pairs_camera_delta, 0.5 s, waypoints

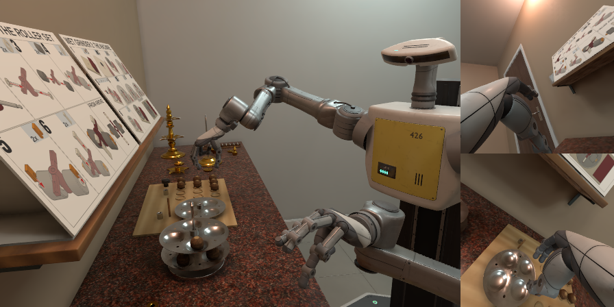R -84 43 1212, 4 96 29, -100 3 3, 47, tips 13 19 134, 26 82 135, 6 83 135, -11 43 71. L 105 177 534, -74 60 -30, 32 71 63, 104, tips 9 10 133, 25 -111 135, 7 -113 136, -11 -44 71. Base. Camera 558, -5 -96 -27

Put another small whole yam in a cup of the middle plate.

R: position x=+9 y=+33 z=+199 rotation rx=-0.2 ry=+16.5 rz=+4.2 grip=-1 thumb thumb_x=+0 thumb_y=+0 thumb_z=+0 middle middle_x=+0 middle_y=+0 middle_z=+0 ring ring_x=+0 ring_y=+0 ring_z=+0 | L: position x=+0 y=+0 z=+0 rotation rx=+0.0 ry=-0.1 rz=-0.1 thumb thumb_x=+0 thumb_y=+0 thumb_z=+0 index index_x=+1 index_y=-2 index_z=-1 middle middle_x=+0 middle_y=+1 middle_z=+0 ring ring_x=+0 ring_y=+0 ring_z=+0 | base forward=+0 left=+0 turn_left=+0.0
